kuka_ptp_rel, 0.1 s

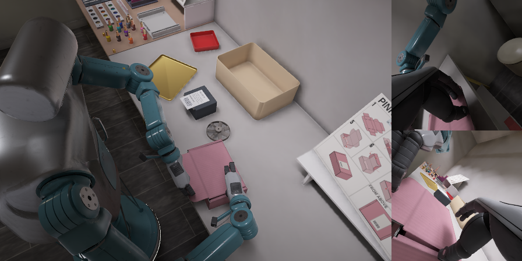R joints 30 39 -24 87 102 -59 -73, 510 -182 111, 22 45 -87, 25 83 49, 78, tips 16 2 125, 21 95 125, 4 96 125. L joints 66 8 -91 105 36 -56 14, 361 -139 99, 25 -4 -97, -10 99 -7, 26, tips 14 -26 124, 21 -67 125, 5 -67 125. Torso joints 302. Base. Camera 229 -534 1030, 22 53 -81, 93 -38 1

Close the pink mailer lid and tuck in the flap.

R: PTP_REL {A1 0.01, A2 -0.06, A3 -0.01, A4 -0.17, A5 0.03, A6 -0.04, A7 -0.13}
R: GRIP(88.6)
L: PTP_REL {A1 -1.10, A2 -0.09, A3 -0.87, A4 -1.35, A5 -1.22, A6 1.43, A7 -0.05}
L: GRIP(25.5)
